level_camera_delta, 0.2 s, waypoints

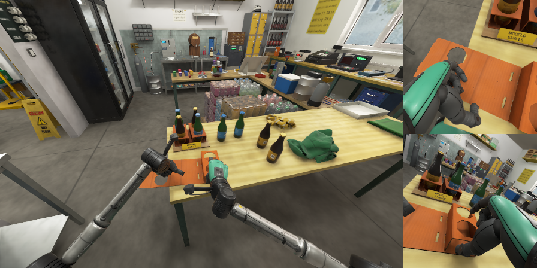R 33 492 371, -16 84 51, 16 -49 86, 50, tips 15 2 125, 15 91 125, 6 43 74, -10 41 66, -21 39 60. L -106 518 387, 55 83 11, 69 -37 -62, 32, tips 16 -14 110, 16 -78 108, 6 -44 74, -10 -41 66, -22 -39 60. Base. Camera 592, 0 61 79, 100 0 0

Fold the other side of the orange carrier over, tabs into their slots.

R485495535457477510499t500501499m500500500r500500499l501500499 L440500470499453476497t500497498i500501500m499500500r500501500l500500499 B500500500
